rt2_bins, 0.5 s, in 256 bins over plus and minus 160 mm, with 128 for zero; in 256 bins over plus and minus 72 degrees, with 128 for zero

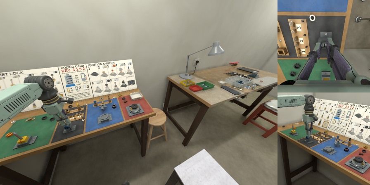R 723 238 72, -1 -1 -100, -100 -1 1, 14. Base. Camera 238 -32 513, 77 -30 -56, -36 -93 0

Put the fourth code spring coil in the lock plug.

0 172 91 112 129 127 128 225 128 128 128
